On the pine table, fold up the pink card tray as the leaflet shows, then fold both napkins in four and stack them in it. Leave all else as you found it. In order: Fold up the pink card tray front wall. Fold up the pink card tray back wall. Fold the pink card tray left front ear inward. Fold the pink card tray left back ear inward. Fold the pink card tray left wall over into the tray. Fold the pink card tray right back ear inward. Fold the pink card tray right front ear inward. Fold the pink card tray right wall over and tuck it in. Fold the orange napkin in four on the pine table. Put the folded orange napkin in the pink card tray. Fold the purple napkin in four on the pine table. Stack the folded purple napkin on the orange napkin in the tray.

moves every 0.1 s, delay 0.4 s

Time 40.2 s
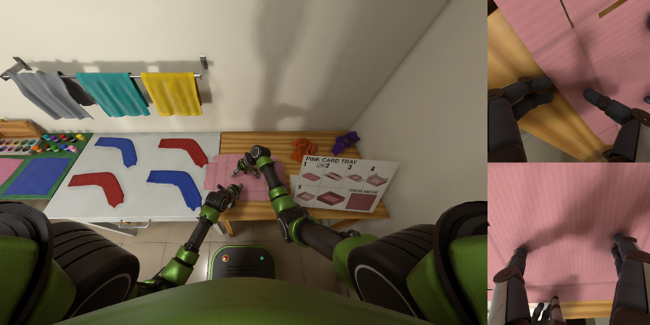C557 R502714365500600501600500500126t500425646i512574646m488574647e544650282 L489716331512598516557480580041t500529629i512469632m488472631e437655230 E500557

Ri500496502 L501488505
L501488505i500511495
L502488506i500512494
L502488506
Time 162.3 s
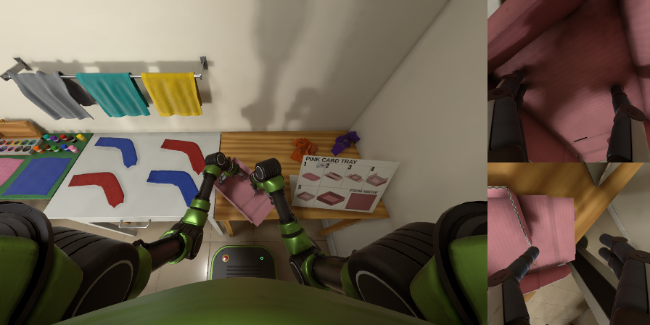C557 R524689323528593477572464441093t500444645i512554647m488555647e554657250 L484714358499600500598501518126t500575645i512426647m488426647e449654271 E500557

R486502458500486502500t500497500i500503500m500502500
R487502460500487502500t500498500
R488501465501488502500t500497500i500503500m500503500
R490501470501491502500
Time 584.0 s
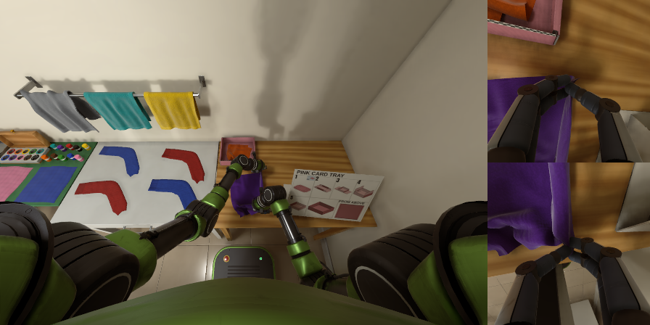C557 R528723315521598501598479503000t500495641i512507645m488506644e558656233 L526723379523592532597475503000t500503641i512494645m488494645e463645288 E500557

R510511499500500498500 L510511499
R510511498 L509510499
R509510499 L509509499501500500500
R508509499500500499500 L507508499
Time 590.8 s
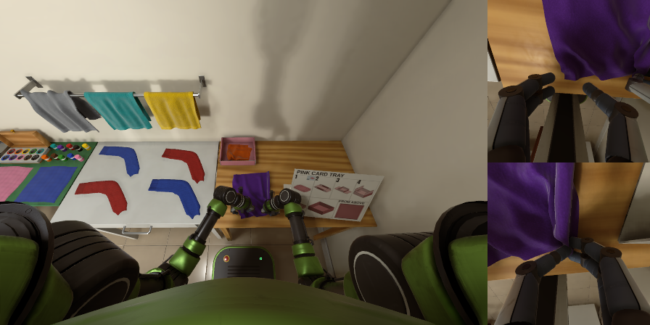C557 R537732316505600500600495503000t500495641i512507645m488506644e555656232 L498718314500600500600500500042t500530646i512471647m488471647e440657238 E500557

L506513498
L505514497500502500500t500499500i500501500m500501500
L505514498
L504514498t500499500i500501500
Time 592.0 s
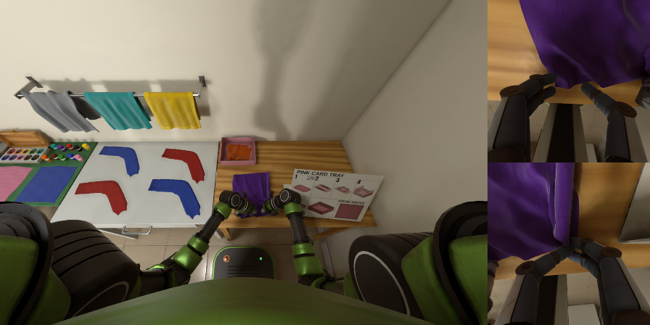C557 R537732316505600500600495503000t500495641i512507645m488506644e555656232 L502729313499600500600501496037t500528646i512473647m488473647e441657241 E500557

hold
L499503499
L499502499
hold
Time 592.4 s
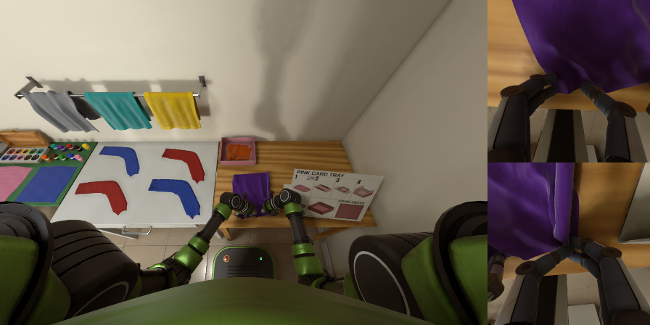C557 R537732316505600500600495503000t500495641i512507645m488506644e555656232 L502733313499600501600501496037t500528646i512474647m488474647e441657242 E500557

hold
Lt500497499i500503499m500502499
Lt500490497i500508498m500508498
Lt500483494i500513496m500513496
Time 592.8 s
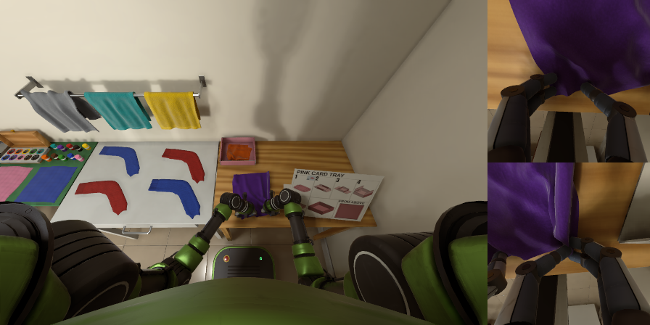C557 R537732316505600500600495503000t500495641i512507645m488506644e555656232 L502734314500600501600500496036t500527645i512474647m488474647e441657242 E500557

Lt500483494i500513496m500513496
Lt500490497i500509498m500509498
Lt500511505i500492503m500492503
Lt500512506i500492504m500492504
hold
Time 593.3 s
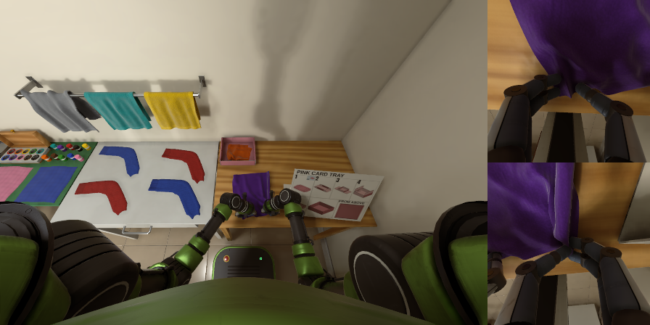C557 R537732316505600500600495503000t500495641i512507645m488506644e555656232 L502735313499600501600501496011t500513641i512485644m488485643e441657242 E500557

Lt500500501i500500501m500500501
Lt500492498i500506499m500506499
Lt500486495i500511497m500511497
Li500511497m500510497
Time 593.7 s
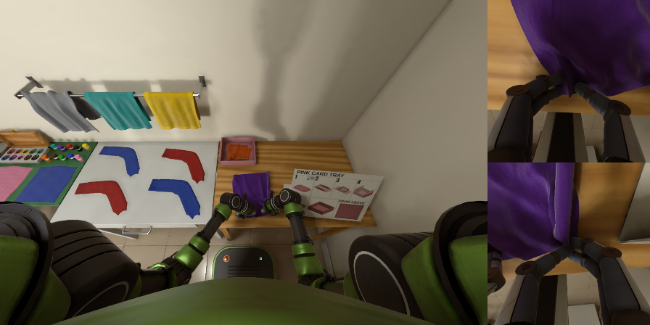C557 R537732316505600500600495503000t500495641i512507645m488506644e555656232 L502734314500600501600500496021t500519645i512481646m488481646e441657242 E500557

Lt500488495i500511496m500511496
Lt500494498i500506498m500506498
Lt500494498i500506498m500507498
Lm500505499
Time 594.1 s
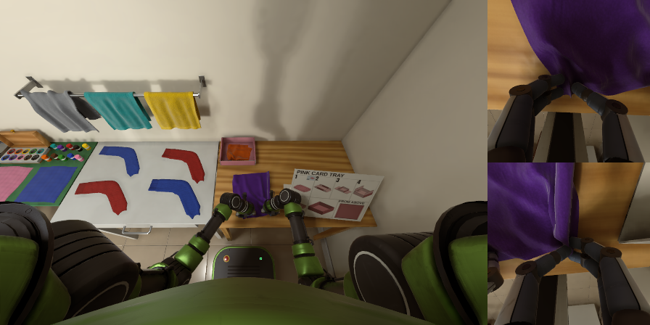C557 R537732316505600500600495503000t500495641i512507645m488506644e555656232 L502734313499600501600501496002t500508641i512489644m488489644e441657242 E500557

Lt500492497i500508497m500508498
Lt500491496i500509497m500508497
Lt500490496m500509497
Li500510496
Lt500490495
Lt500489495i500511496m500510496
hold
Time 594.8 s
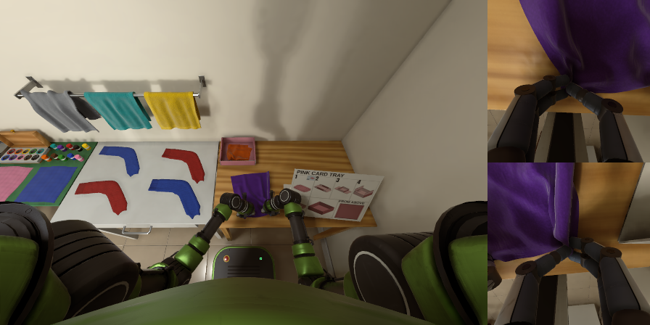C557 R537732316505600500600495503000t500495641i512507645m488506644e555656232 L502734313499600501600501496000t500504641i512493644m488494644e441657242 E500557

hold
Lt500488494i500511495
Lm500511495
Li500512495
L500501499
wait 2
R500500499501501502500 L499500499
R500500499501501503500 L498500499
R499500499500502505500 L497499499
R498500499500502506500 L496498499
R497501499500502506500 L495498499
R495501499500503507500 L494498499500499500500
R494502499500503507500 L494497499
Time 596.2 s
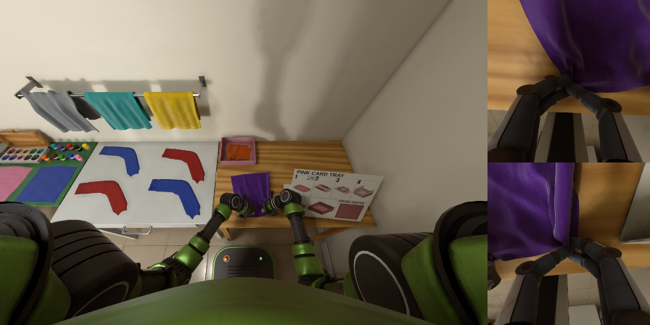C557 R537732316503600500600497503000t500495641i512507645m488506644e555656232 L502734313499600501600501496000t500504641i512494645m488494644e441657242 E500557

R493502499500503507500 L494497499
R493503499500503507500 L495497499
R493503499500502506500 L495497499
R493504499500502505500 L496498499500499500500
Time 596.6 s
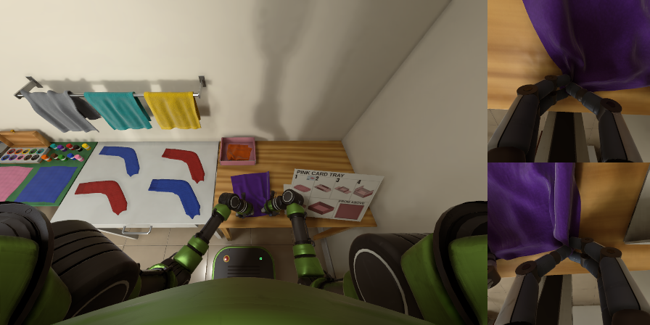C557 R535732315496600500600504500000t500495641i512507645m488506644e554656232 L500734313499600500600501497000t500504641i512494645m488494644e441657241 E500557

R493504499t500510495i500489495m500491496 L496498499
R493504499t500506498i500492497m500494498
R494503499t500505498i500493497m500495498 L498499499
R495502499t500502500i500496499m500498499 L498499500
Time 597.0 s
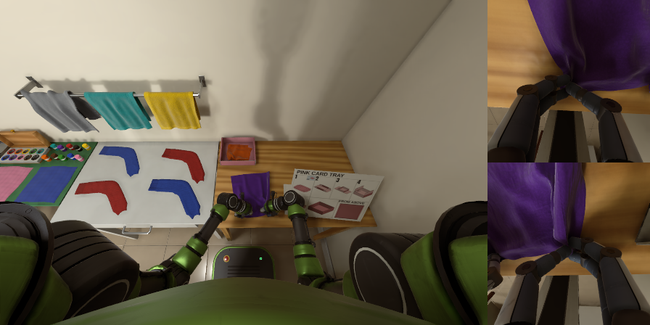C557 R533733315489599500599511497000t500496641i512507645m488506644e554656232 L498733313499600501600501497000t500504641i512494645m488494644e441657240 E500557

R495501499t500494502i500503500m500504501 L498500500
R495501499t500488504i500508501m500509502 L497500500
R495501499t500488504i500508501m500509502 L497500499
R496500499t500488503i500511502m500512502 L496499499
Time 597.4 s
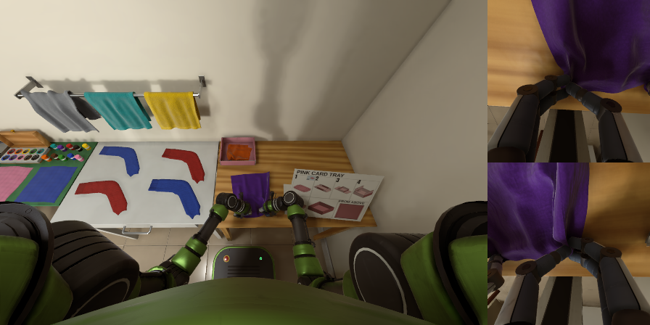C557 R531734316487599500599513496000t500495641i512508645m488506645e554656232 L498733313499600500600501498000t500504641i512494645m488494644e440657240 E500557

R496501499t500493501i500510502m500511502 L496499499
R496501499t500492500i500514502m500515501 L495499499
R496501499t500497500 L495500499
R497501499t500496500i500515502m500515502 L494500500
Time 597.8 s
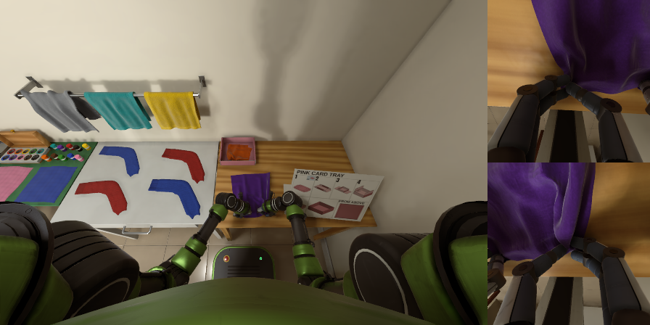C557 R530734316487599500599513496010t500485645i512512645m488512645e555656232 L497733313499600500600501498000t500504641i512494645m488494644e440657239 E500557

R497502498t500496500i500515501m500514501 L494500500
R497502498t500495500i500515501m500513501 L493499500
R497502498i500513501m500511501 L492499500
L490499500500499500500
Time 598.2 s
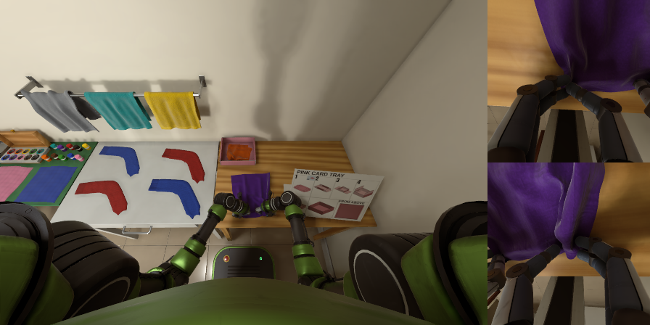C557 R529733316487599500599513496026t500478646i512520646m488521646e555656232 L496733313500600500600500498000t500504641i512494645m488494644e440657239 E500557

R499503498 L488500499500498500500
Ri500505502m500504502 L487500499
Ri500503502m500502502 L486500499
Ri500502502m500501502 L486500499
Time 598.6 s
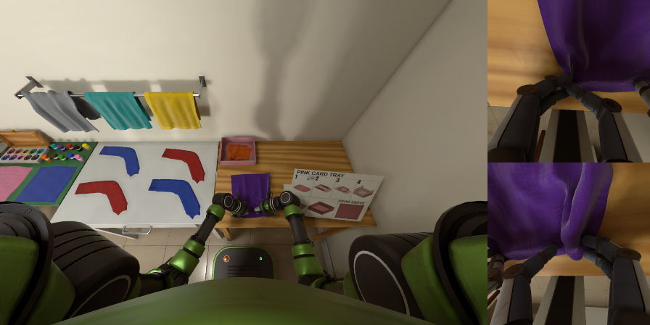C557 R527733316488599500599512496041t500473646i512531646m488531646e555656232 L493733313500600500600500498000t500504641i512494645m488494644e440657237 E500557

Ri500501502m500500502 L486500500
Ri500500501m500499501 L486500500
Ri500499501m500498501 L487499500
Ri500499501 L488499500
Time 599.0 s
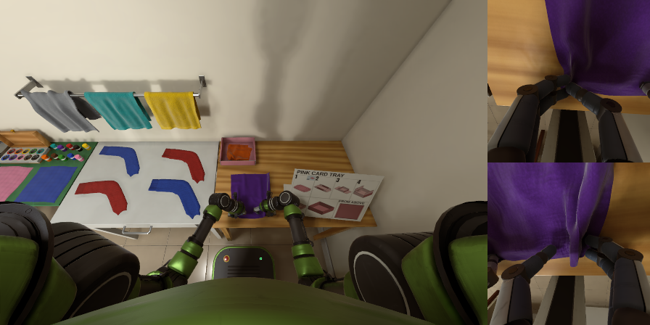C557 R527733316488599500599512496042t500472646i512532647m488532647e556656232 L489733313500600500600500500000t500504641i512494645m488494644e440656235 E500557

Ri500498501m500497501 L489499500
Ri500498501m500497500 L489500500
Ri500497501m500497500 L490500499
Ri500497500 L491500499
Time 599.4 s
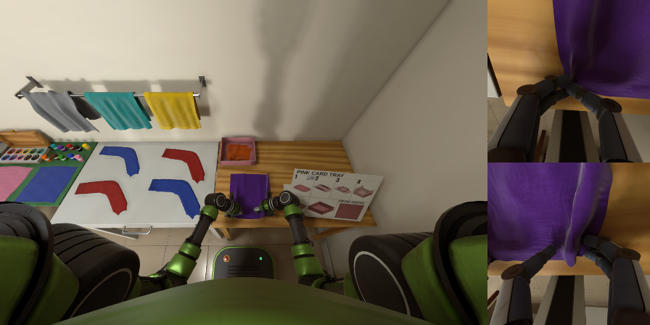C557 R527733316488599500599512496041t500472646i512531647m488531647e555656232 L484733313500600500600500500000t500504641i512494645m488494644e440656234 E500557

Rm500498500 L492500499
L493500500
Ri500499500m500499500 L494500500
hold
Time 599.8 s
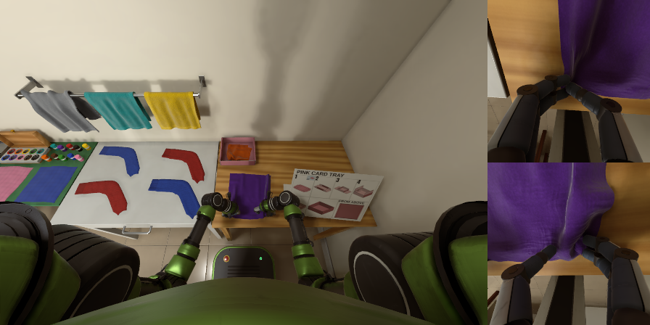C557 R527733316488599501599512496038t500472646i512528647m488527647e555656232 L481733313500600500600500500000t500504641i512494645m488494644e440656233 E500557

L497500500
hold
Rm500501500
Ri500501501
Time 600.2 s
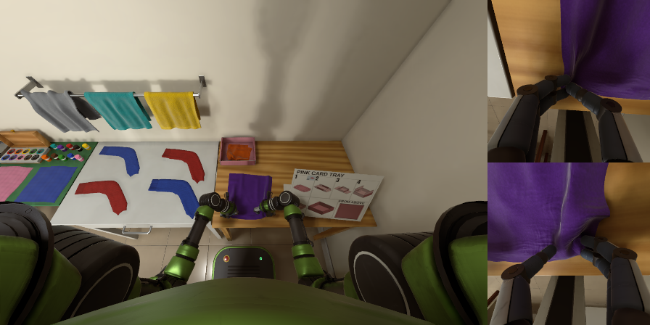C557 R527733316488599500599512496036t500472646i512526647m488526647e555656232 L479733313500600500600500500000t500504641i512494645m488494644e440656232 E500557

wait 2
L499500499500500499500
Rm500502501 L499501499500500497500
Ri500502501 L498503499500500496500
L498504500500500495500
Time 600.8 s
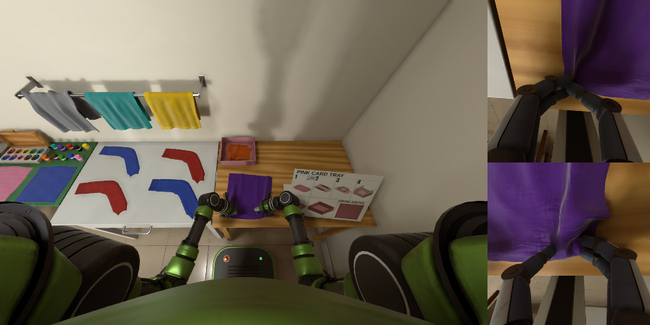C557 R527733316488599501599512496036t500472646i512526646m488526646e555656232 L478733313500600500600500500000t500504641i512494645m488494644e441656232 E500557

L498504500500500496500
R500503499 L498503500500500496500t500490495i500510495m500509496
Ri500502501 L497502500t500494498i500507497m500506498
Rm500502501 L496501499500500498500t500495499i500505498m500505499
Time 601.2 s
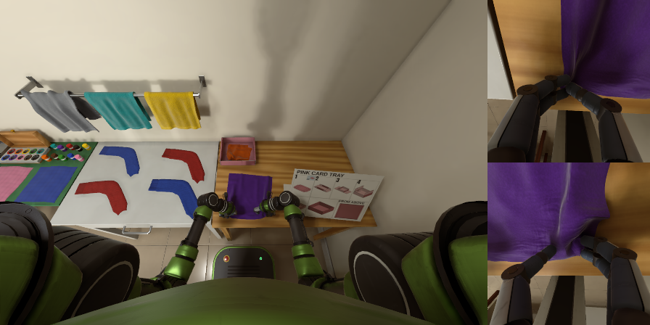C557 R527733316488599501599512496036t500472646i512526646m488526646e555656232 L478734313503600500600497500000t500504641i512494645m488494644e441656232 E500557

L495500499t500498500i500503499m500502500
Rm500503501 L495500499500500499500t500506502i500496500m500496501
L495500499t500511503i500492501m500491501
Ri500503502 L495500500500500499500m500492501
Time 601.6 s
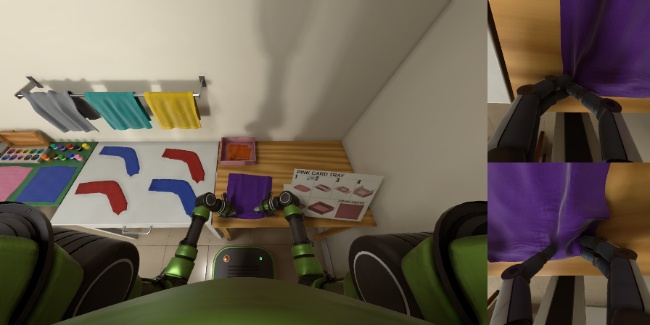C557 R527733316488599500599512496036t500472646i512526646m488526646e555656232 L477734314507600500600493500000t500505642i512494645m488494645e442656232 E500557

L495500500t500511502i500489502m500488502
L494500500t500506501i500490502m500489502
Ri500503501 L494501500500500499500t500506501i500488502m500486502
L494501499t500504500i500489501m500488501
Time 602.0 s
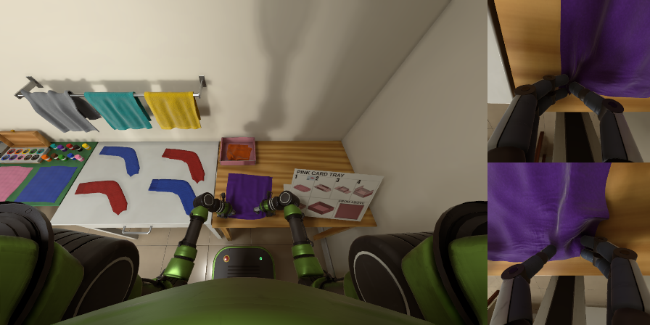C557 R527733316488599500599512496036t500472646i512526646m488526647e555656232 L476734313508600500600492500007t500513645i512489645m488489645e442656231 E500557

Rm500503500 L494501499t500505500i500487501m500487501
Ri500504501 L494502499t500504500i500488501m500488501
L494502499t500505500i500488501m500488501
L494502499500500499500t500505500i500488501m500488501
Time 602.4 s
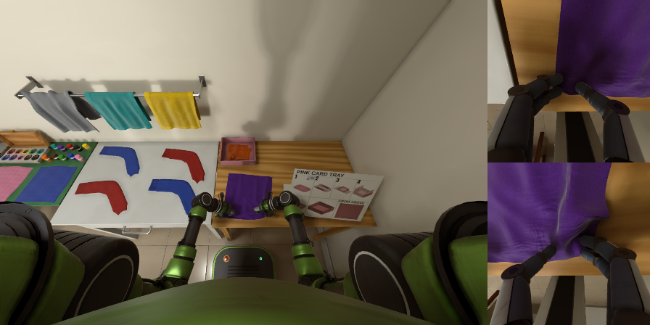C557 R527733316488599501599512496036t500472646i512526647m488526647e555656232 L474734314509600501600491500023t500520646i512481646m488480646e442656231 E500557

L494502499t500505500i500489501m500489501
L494502499
Rm500502501
Li500496501m500496501
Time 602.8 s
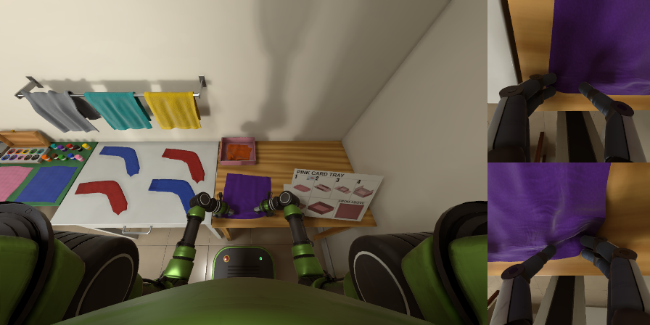C557 R527733316488599501599512496037t500472646i512526647m488527646e555656232 L473733314509600501600491499038t500526646i512471646m488471646e443656231 E500557

Li500497501m500497501
Li500498501m500498502
Ri500505501 Li500499501m500499502
Rm500501501 Li500500501m500500502
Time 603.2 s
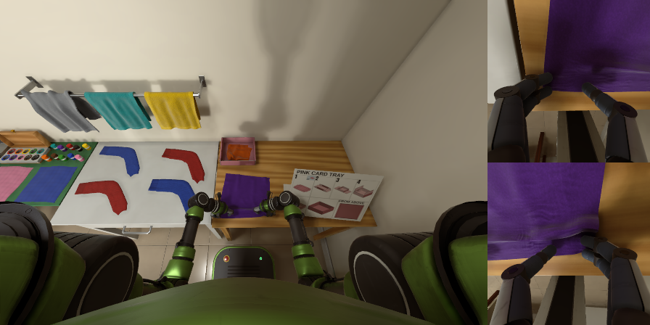C557 R527733316488599501599512496037t500472646i512526647m488527646e555656232 L471733314510600501600490499044t500529646i512468646m488467646e443656231 E500557

R500500499500500500500t500499500i500506501m500502501 L500500499t500496499i500501500m500501500
R500495499500500499500 L501496499500501500500t500501500i500503500m500503500
R499489500500500498500i500506501m500503501 L502491500500501501500m500502500
R499484501500501497500t500499500m500502500 L503486500500501502500i500502500m500502500
R498480502500501497500t500499500i500499500 L504483500500501502500t500502500i500500499m500500499
R498480503500501496500i500497499m500499499 L505482499500502502500i500499500m500499500
R498481504500501496500t500498500m500500499 L506484499500502503500t500502500
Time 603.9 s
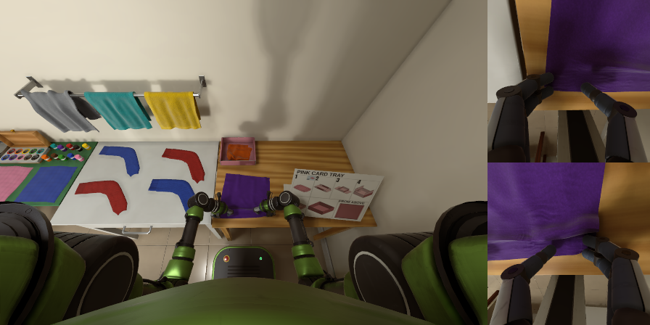C557 R527732315489599500599511496041t500472646i512531647m488529647e556656231 L471732313509600500600491499041t500529645i512470647m488470647e443656230 E500557

R497484506 L506486499500502503500
R497486508501501497500t500498500i500501500m500501500 L506488500i500499500m500499500
R496488510501501498500i500501500m500501500 L507489500500502501500t500501500
R496488514501501498500t500499500m500502500 L508490500500502501500t500501500i500498500m500498500
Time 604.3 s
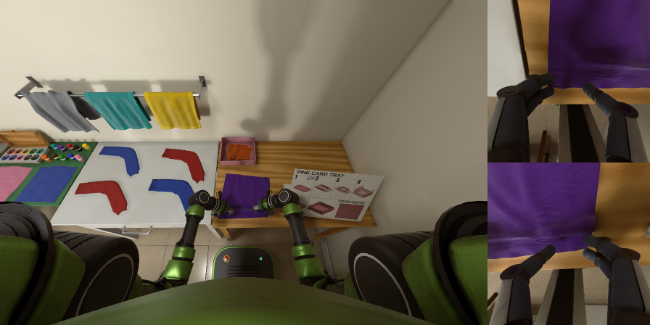C557 R526727316492600500600508495042t500471646i512530647m488529647e556656231 L473728313507600500600493497043t500530646i512470646m488470646e443656230 E500557

R495489518501501499500t500499500i500501500 L508490499i500499500m500499500
R495489522501502499500t500498500i500502500 L509490499500501502500t500502500i500498500m500498500
R494490525501502499500m500501500 L509491499500501502500i500499500m500499500
R493490528501502498500m500501500 L511491499t500502500i500498500m500498500
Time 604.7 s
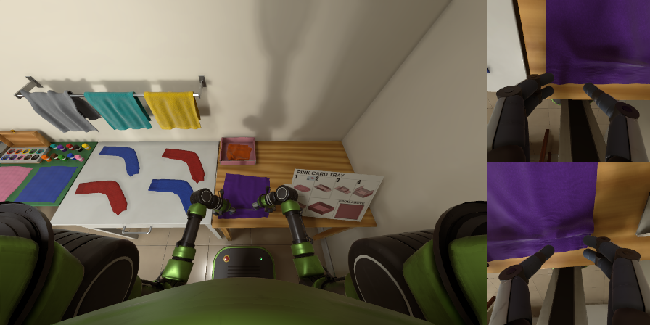C557 R525722320495600501600505494044t500469646i512530647m488530646e556656233 L475723314505600500600495495046t500532646i512469647m488469647e442656230 E500557

R492491531i500501500m500501500 L511492499500501501500i500499500m500499500
R492492533502501498500t500499500i500501500m500502500 L511493499500502501500i500498500m500498500
R492493534 L512494499t500501500i500499500m500499500
R491494534502501499500t500498500i500502500m500502500 L512495499500502501500t500502500i500498500m500498500
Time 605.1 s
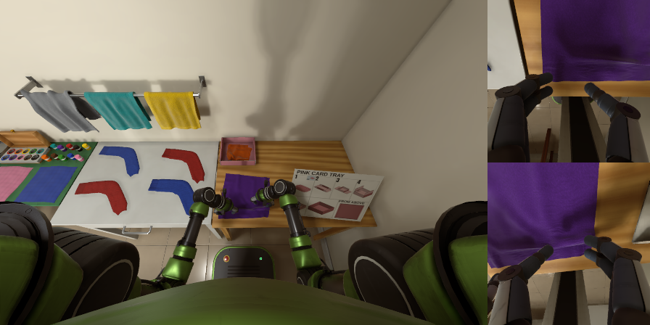C557 R524719328497600502600503492047t500467646i512532647m488531646e556657240 L478721313502600500600498494049t500533646i512468647m488468647e441656231 E500557

R491495533502502499500 L513495499i500499500m500499500
R491497532t500498500i500502500m500502500 L512496500501501501500i500498500m500498500
R491498530501502499500 L513498499501502501500i500499500m500499500
R491499529t500498500i500502500 L512499499t500501500i500498500m500498500
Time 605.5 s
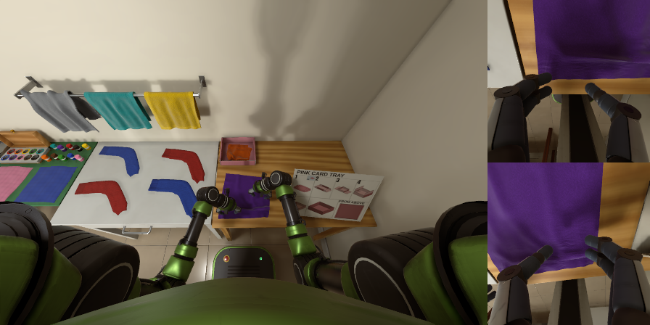C557 R521717337499600504600502491049t500467646i512532647m488533646e555657247 L481719313501600500600499492051t500534646i512467647m488467647e440656231 E500557

R491499527499502499500m500501500 L513500499500502501500i500499500m500499500
R491500527t500498500i500502500m500502500 L513500499500502500500t500502500i500498500m500498500
R491500526499502500500 L513500499500502500500i500499500m500499500
R490501526i500502500m500502500 L513500499500502500500i500498500m500498500
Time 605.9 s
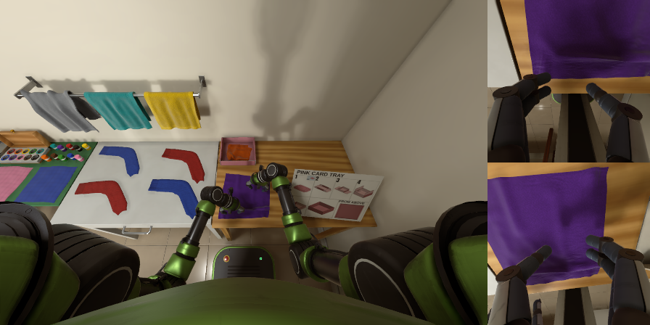C557 R518716348500600505599501489052t500465646i512534647m488534646e552656259 L485718313500600501600500490054t500536645i512465646m488465647e440656233 E500557

R490502524499501501500t500499500 L513500499500502500500t500501500i500499500m500499500
R490502523499501501500t500498500i500502500m500502500 L512501499500502500500t500501500i500498500m500498500
R491503522499501500500 L512501499i500499500m500499500
R491503522499502500500 L512502499500502500500t500502500i500498500m500498500
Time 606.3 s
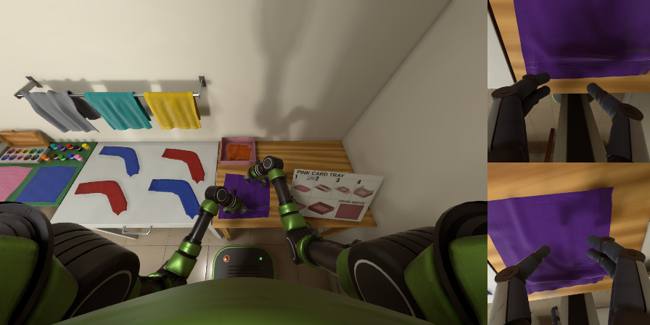C557 R515716357500600503599500487056t500463646i512536646m488536646e550654268 L489718313500600500599500488056t500537645i512464646m488464647e440656235 E500557

R491504520t500499500i500501500 L512502499i500499500m500499500
R492504519t500499500i500502500m500502500 L511502499t500502500i500498500m500498500
R492504517499501500500 L510502499500501499500i500499500m500499500
R493503516t500498500i500502500 L509502499i500498500m500498500
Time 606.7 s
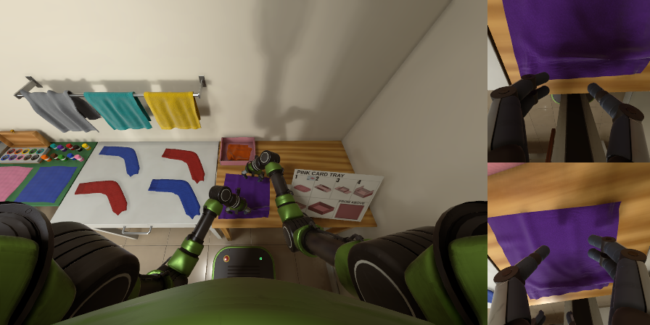C557 R512717364500600502599500486059t500461646i512537646m488537646e548652277 L493718313499600500599501486059t500538645i512463646m488463646e440657237 E500557

R493503515 L509502499500502500500t500501500i500499500m500499500
R495503511 L507502499
L505501499500501500500
hold
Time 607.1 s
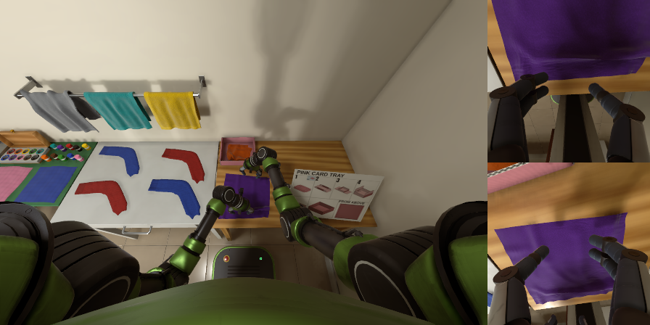C557 R510719370500600500599500485061t500461646i512539646m488539646e546649284 L497719313500600500599500485062t500540645i512461646m488461646e440657238 E500557

hold
R500499499
hold
hold
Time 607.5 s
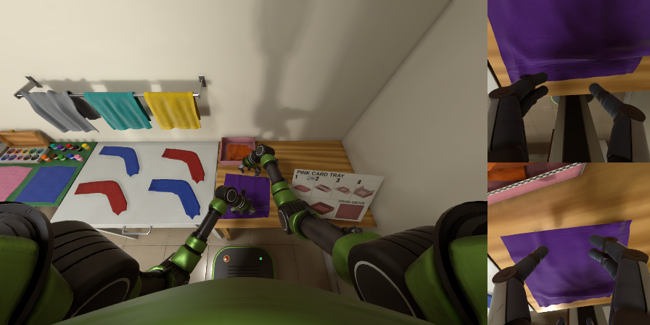C557 R508720373500600500599500485063t500459646i512539646m488539646e545647288 L498720313500600500599500484063t500540645i512461646m488461646e441657239 E500557

R498502499 L499502499500499500500
R497504498 L498504499500498500500
R495507497 L497507499500497500500
R494508497500499500500 L497509499500496500500
R493510496 L497510499500496500500
R493511497500498501500 L497511499500496500500
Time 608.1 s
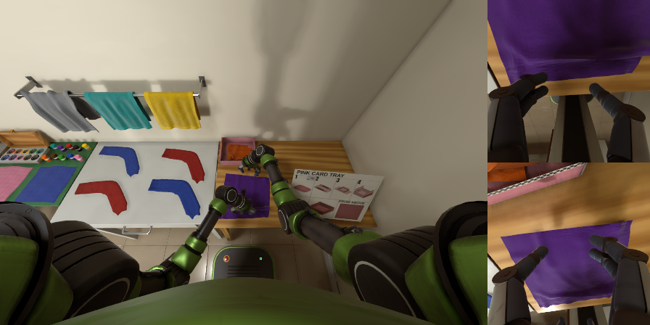C557 R508720373500600500599500485063t500459646i512539646m488539646e545647288 L498720313500600500599500485063t500540645i512461646m488461646e441657239 E500557

R493512497500498501500 L497512499500495500500
R494513497500498500500 L497513499500495500500
R496513497500498500500 L498514500501495500500
R497513498 L499514499501495500500
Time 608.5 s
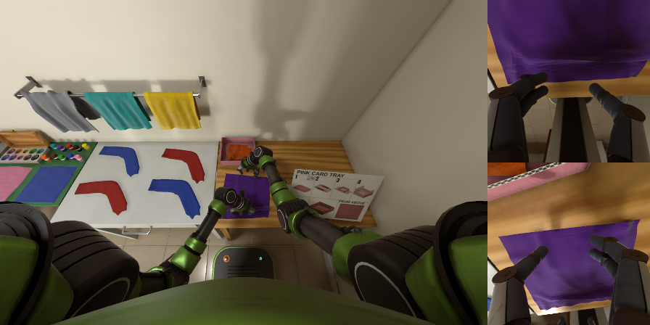C557 R506723373500600500599500486063t500459646i512539646m488539646e544646289 L497723313500600500599500489063t500540645i512461646m488461646e441657239 E500557

R499513498 L500514499
R499513499500499500500 L500513499
R500512499 L500513499
R500512499 L500512500
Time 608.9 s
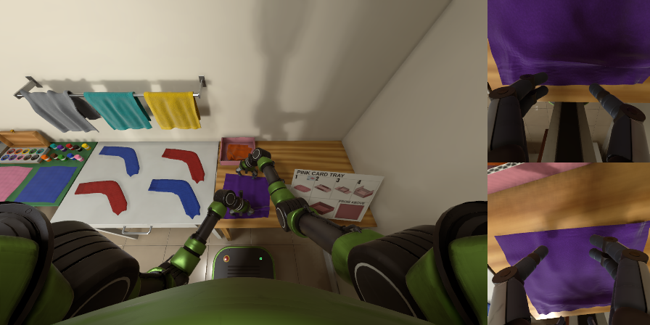C557 R504727372500600500599500488063t500459646i512539646m488539646e543646290 L497727313500600500600500494063t500540645i512461646m488461646e440657238 E500557

R500510499 L500511499
R500509499 L500509499
L500506499
hold
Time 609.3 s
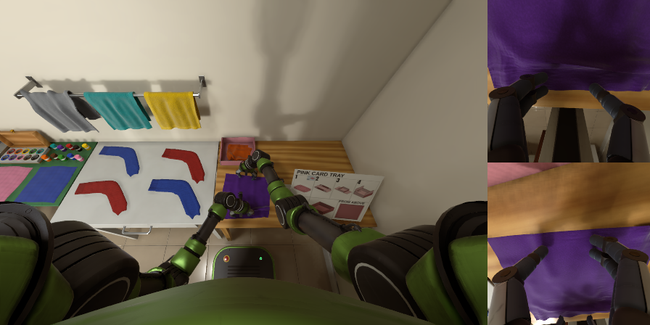C557 R504732372500600500599500489063t500459646i512539646m488539646e542644292 L497732313500600500600500496063t500540645i512461646m488461646e440657239 E500557

hold
hold
Rm500501501 L500502498
Rm500500501 L499502496
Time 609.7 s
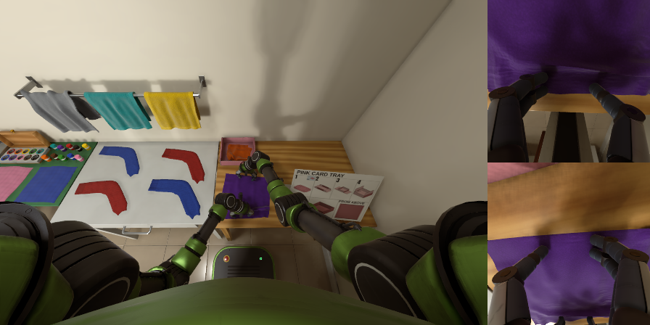C557 R504734372500600500599500489063t500459646i512540646m488539646e542643294 L497734313500600501600500496063t500540645i512461646m488460646e441657240 E500557

Rt500507499i500495500m500495500 L499502495t500493499i500505500m500505500
Rt500514498i500489499m500489499 L499502494t500486498i500510499m500510499
Rt500522496i500483498m500483498 L499502493t500479496i500516498m500516498
Rt500521495i500482497m500482497 L499502493t500479495i500518497m500518497
Rt500513497i500487498m500487498 Lt500488498i500513499m500513499
Rt500488503i500507502m500507502 Lt500496500i500507500
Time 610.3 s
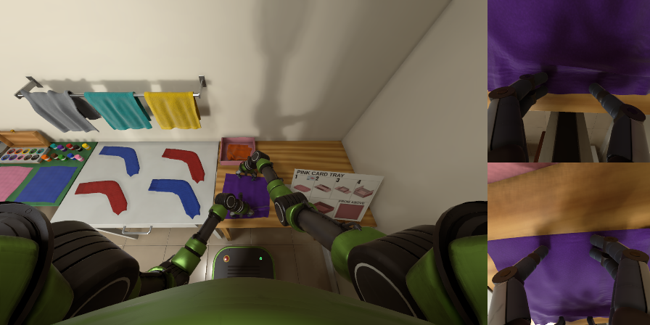C557 R504734373500600500599500489059t500462645i512538646m488538646e542643294 L497734313500600501600500496059t500538645i512462646m488462646e440657239 E500557

Rt500481504i500515503m500515503 Lt500501502m500502501
Rt500488504i500513504m500513504 Lt500502502i500500501m500501501
Rt500493501i500511502m500512502 Lt500505502i500497501m500497501
Rt500499501i500508502 Lt500510503i500492502m500492502
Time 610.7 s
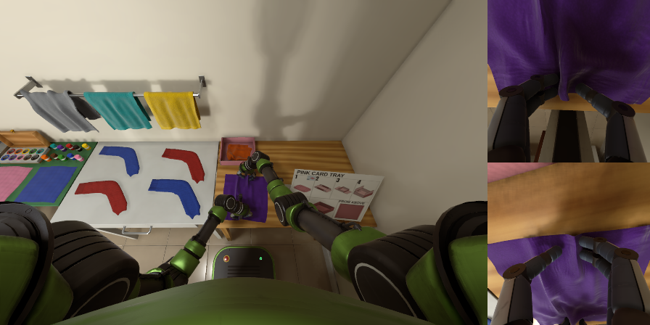C557 R504734372500600500599500489021t500483641i512522644m488522644e542643294 L496735311500600500600500496022t500517641i512478644m488478644e440657237 E500557

Rt500499500 Lt500514502i500488502m500488502
Lt500513502i500489502m500489502
Rt500501499i500503500m500502500 Lt500512501i500490501m500490501
Rt500505499i500497499m500496499 Lt500509501i500492501m500492501
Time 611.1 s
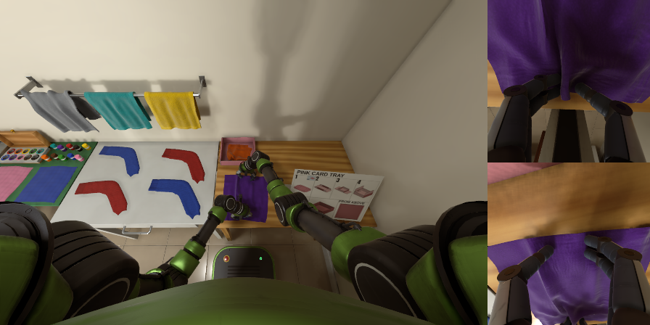C557 R504734373500600500599500489048t500467645i512533647m488533647e542643294 L496734311500600501600500496023t500519643i512480645m488480645e440657238 E500557

Rt500508499i500493499m500493499 L500502499i500493501m500493501
Rt500512498i500490499m500489499 Lt500499501i500499501m500499501
Rt500517495i500485497m500484497 Lt500492499i500506499m500505500
Rt500515495i500486497m500486497 Lt500483496i500513497m500513498
